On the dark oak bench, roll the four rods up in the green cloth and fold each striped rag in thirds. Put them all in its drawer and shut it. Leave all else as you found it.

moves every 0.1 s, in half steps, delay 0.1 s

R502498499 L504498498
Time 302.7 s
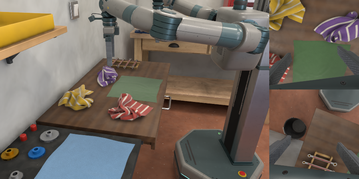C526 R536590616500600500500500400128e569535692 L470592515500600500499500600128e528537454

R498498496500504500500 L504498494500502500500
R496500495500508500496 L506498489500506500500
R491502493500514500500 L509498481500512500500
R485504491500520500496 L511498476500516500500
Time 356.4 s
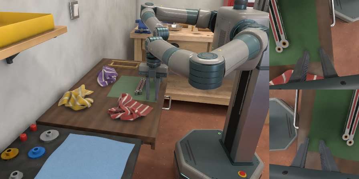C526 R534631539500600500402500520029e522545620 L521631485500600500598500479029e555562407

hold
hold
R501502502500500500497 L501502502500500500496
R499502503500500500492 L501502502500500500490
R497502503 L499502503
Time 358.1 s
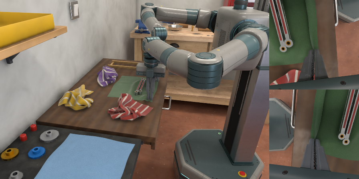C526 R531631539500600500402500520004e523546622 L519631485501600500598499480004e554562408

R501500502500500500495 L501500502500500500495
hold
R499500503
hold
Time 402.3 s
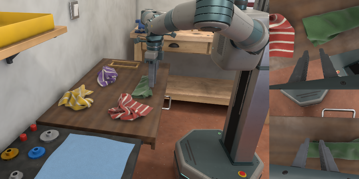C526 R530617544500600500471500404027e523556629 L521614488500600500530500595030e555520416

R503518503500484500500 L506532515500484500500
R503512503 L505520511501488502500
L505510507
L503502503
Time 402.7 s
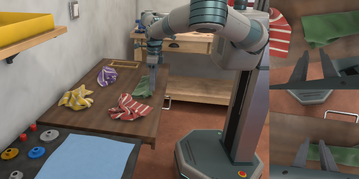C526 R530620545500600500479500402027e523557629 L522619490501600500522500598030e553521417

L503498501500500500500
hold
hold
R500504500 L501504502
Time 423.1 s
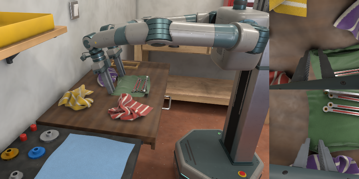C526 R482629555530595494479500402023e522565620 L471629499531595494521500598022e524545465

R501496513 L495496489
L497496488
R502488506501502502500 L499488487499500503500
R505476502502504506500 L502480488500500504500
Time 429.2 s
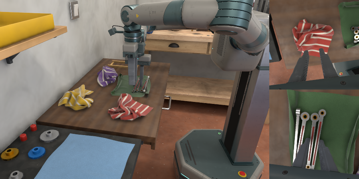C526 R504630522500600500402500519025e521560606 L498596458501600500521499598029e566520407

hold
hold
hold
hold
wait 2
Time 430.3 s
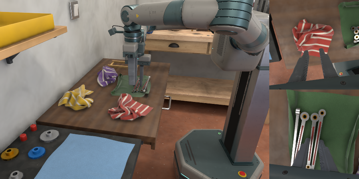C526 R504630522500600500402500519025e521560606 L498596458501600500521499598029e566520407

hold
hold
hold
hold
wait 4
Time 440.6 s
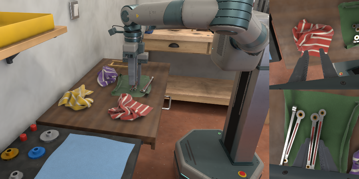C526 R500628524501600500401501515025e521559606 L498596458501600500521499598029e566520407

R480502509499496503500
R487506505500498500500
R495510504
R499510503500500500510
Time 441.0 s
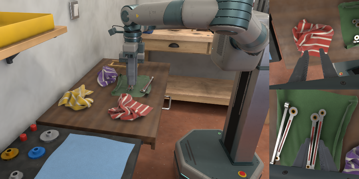C526 R495629525500600500401500512025e521559606 L498596458501600500521500598029e566520407

R501506502
R501502502500500500503
hold
hold
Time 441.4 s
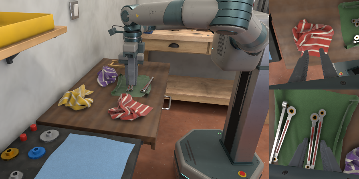C526 R495630525500600500401500512028e521560606 L498596458501600500521499598029e566520407

hold
R503498501500500500505
hold
hold
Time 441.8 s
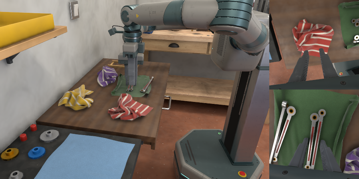C526 R495631525500600500401500512034e521560606 L498596458501600500521499598029e566520407

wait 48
R503490501
R503482501
R503470501
R501464502
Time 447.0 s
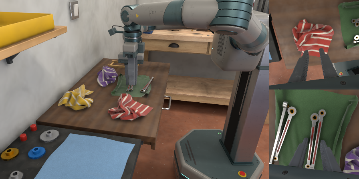C526 R495629525500600500401500512034e521559606 L498596458501600500521499598029e566520407

R502464504
R503468503500500500495
R513478501
R525484498500502500497
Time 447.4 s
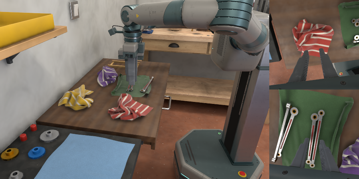C526 R495624525500600500401500512029e521556606 L498596458501600500521499598029e566520407

R546490496500504500500
R564492493500504500496
R574494491500506500500
R579496491500506500496
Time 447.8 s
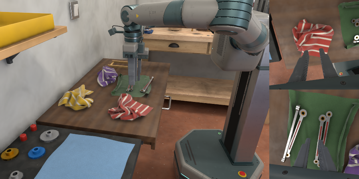C526 R504622524500600500401500514022e521555607 L498596458501600500521499598029e566520407

R572496491
R560496494500504500500
R540496496
hold
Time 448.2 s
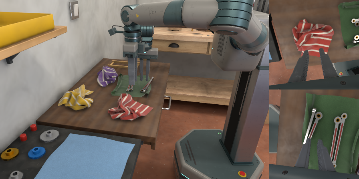C526 R514622522499600500401499517018e521555607 L498596458501600500521499598029e566520407

hold
hold
hold
R506502500500506500500
R513504499500510500500
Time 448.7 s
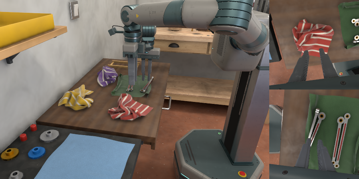C526 R515622522500600500402500518018e521555607 L498596458501600500521499598029e565520407

R518508497500516500500
R520510496498520501504
R520512496498518501500
R517512499500516500500
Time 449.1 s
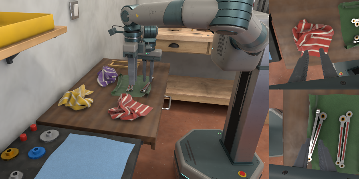C526 R518624521500600500404500528022e521556606 L498596458501600500521499598029e566520407

R511516500
R507518501
R504518500
R503516501
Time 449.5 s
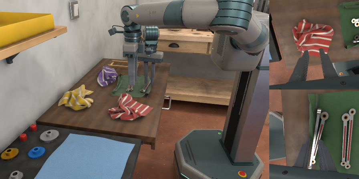C526 R519626521500600500405500532022e521557606 L498596458501600500521499598029e566520407

hold
R501504502
hold
R501498502498500501493
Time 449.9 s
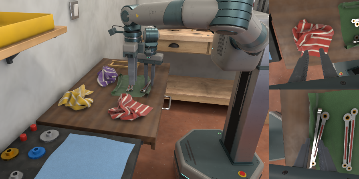C526 R519628521500600500405500532022e521559605 L498596458501600500521499598029e566520407

hold
hold
R503498503500500500500
R503498501500500500494
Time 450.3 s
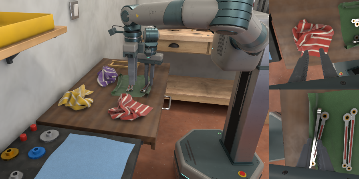C526 R519628521500600500405500532015e521559606 L498596458501600500521499598029e566520407

hold
R503498501500500500492
hold
hold
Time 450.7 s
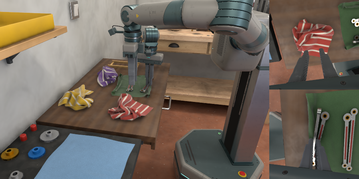C526 R519628521500600500405500532007e521559606 L498596458501600500521499598029e566520407

hold
hold
R501498502
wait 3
R503490501498500496500
R503482501498500490500
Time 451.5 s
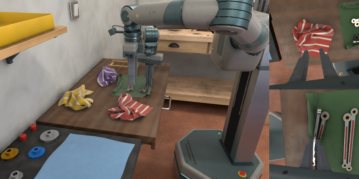C526 R519628521500600500405500532007e521559606 L498596458501600500521499598029e566520407

R501476502496500486500
R502478504497500482500
R499484503495500478500
R497490503494500474500
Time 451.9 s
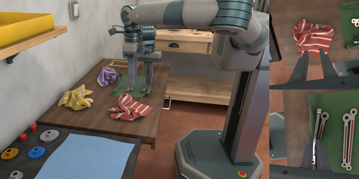C526 R519626521507600499405507531007e521559607 L498596458501600500521499598029e566520407

R491494504493500468500
R486498504492500464500
R483498505491500463500
R481498506490500461500
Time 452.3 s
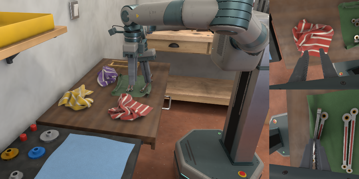C526 R518624521524597495408524531007e521563607 L498596458501600500521500598029e566520407

R480498504490500461500
R478498505490500461500
R480500504491498463500
R483500505492498466500
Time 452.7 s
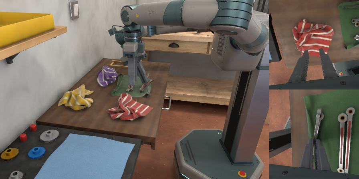C526 R514625522546588490416546529007e521569605 L498596458501600500521500598029e566520407

R487500505495500472500
R493500503495500478500
R495504504496500484500
R501510502497500488500
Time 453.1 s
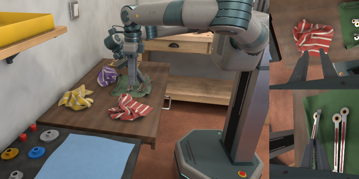C526 R511625522561578487426562527007e522573599 L498596458501600500521500598029e566520407

R501512502
R503514501500500496510
R503508501499500498504
R503502501499500498507
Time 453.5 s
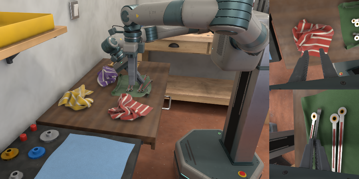C526 R511627522565575486429566526014e522575597 L498596458501600500521500598029e566520407

R503496501
R501492502
R497488503502500504500
R493480505501500508510
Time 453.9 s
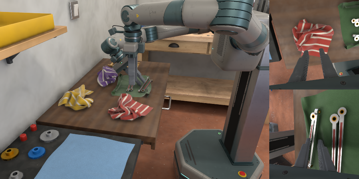C526 R511627522566574486430567525020e523575596 L498596458501600500521499598029e566520407

R487472505504500514500
R483470507503500518500
R483470507505500522500
R487476505505500526505
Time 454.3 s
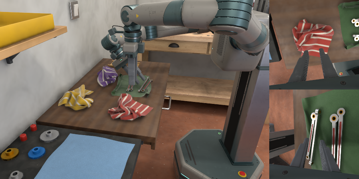C526 R509624523561578487426562526030e522571597 L498596458501600500521499598029e566520407

R495484504505500528500
R503492501507500532505
R509496501507500536500
R515498500508500540504
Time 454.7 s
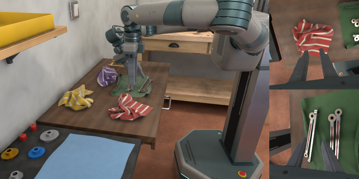C526 R507621523548587490417549528040e521566601 L498596458501600500521499598029e566520407

R519500499508500544500
R521500498509500546505
R521502498508500544500
R520500496508500540505
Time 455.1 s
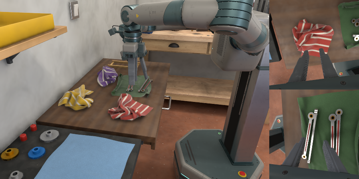C526 R510621522522598495407522530049e521558607 L498596458501600500521499598029e566520407

R516500497508500534500
R514498498505500528500
hold
hold
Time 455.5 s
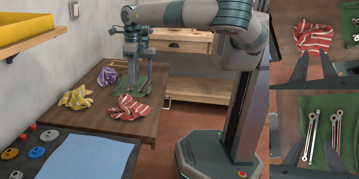C526 R512622522504600499405504531054e521555607 L498596458501600500521499598029e566520407

R503498503
hold
hold
hold
R504506500501500502495
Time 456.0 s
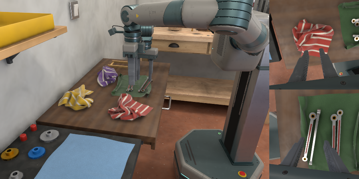C526 R512622522500600499405500531054e521554607 L498596458501600500521499598029e565520407

R504512500501500502491
R509522501500502500500
R509528501500502500495
R509532501500504500500
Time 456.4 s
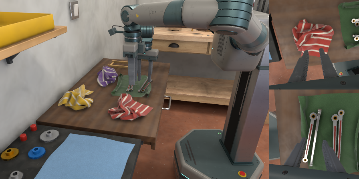C526 R513624522500600500405500531040e521556606 L498596458501600500521499598029e566520407

R511530500500504500495
R510526498
R508518499
R504510500
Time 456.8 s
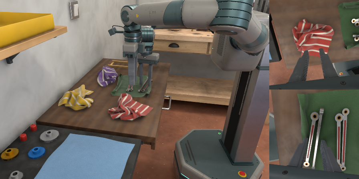C526 R514629521500600500406500533035e521558606 L498596458501600500521499598029e566520407

hold
hold
R502498504500500500496
R503498503
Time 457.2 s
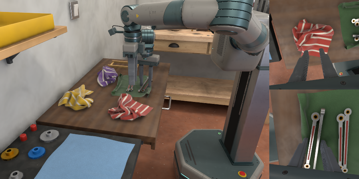C526 R515630521500600500406500533035e521559606 L498596458501600500521499598029e566520407

hold
R503498501500500500497
hold
hold
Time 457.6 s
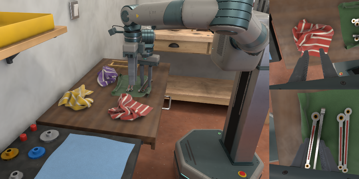C526 R515630521500600500406500533028e521559606 L498596458501600500521499598029e566520407

R503498501500500500497
hold
R504498500500500500497
hold
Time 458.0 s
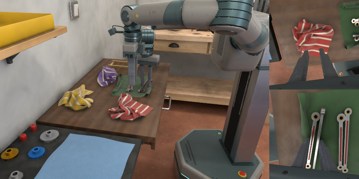C526 R515630521500600500406500533025e521559606 L498596458501600500521499598029e566520407

R505498502500500500490
R503498503498500501490
R503498503498500501490
hold
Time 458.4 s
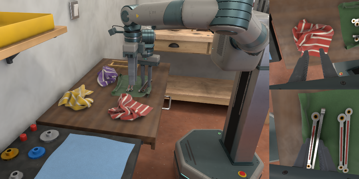C526 R515630521500600500406500533022e521559606 L498596458501600500521499598029e566520407

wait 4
R501492502
R498484501
R498474501
R497466503
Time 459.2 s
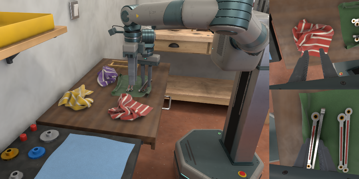C526 R515629521500600500406500533022e521558606 L498596458501600500521499598029e566520407

R497468503
R494474502
R489484505500498500500
R481490506501494502500
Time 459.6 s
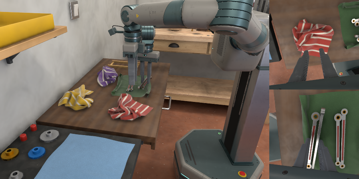C526 R514625521500600499406500533022e521556607 L498596458501600500521499598029e566520407

R469494509501490502500
R460496513500486500500
R450496515500482500500
R446498516500480500500
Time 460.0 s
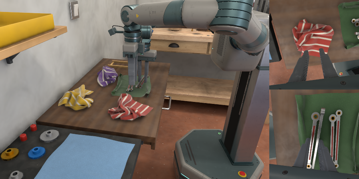C526 R509624523500600500404500527022e521556607 L498596458501600500521499598029e566520407

R445498514501480502500
R452498514501482502500
R460498513501486502500
R472498510500490500500
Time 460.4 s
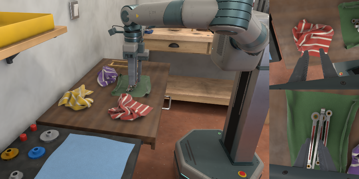C526 R501624524500600500402500518022e521556607 L498596458501600500521500598029e566520407

R481500506498494501500
R491504504
R497510503
R499514503
